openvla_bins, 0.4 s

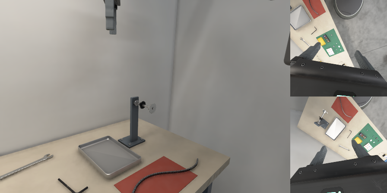R -95 -196 478, -3 97 23, 10 23 -97, 80. L -95 -118 115, -3 97 23, 9 23 -97, 110. Camera 362, 3 -97 -23

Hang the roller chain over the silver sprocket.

154 150 175 117 102 108 69 128 128 128 128 128 128 255
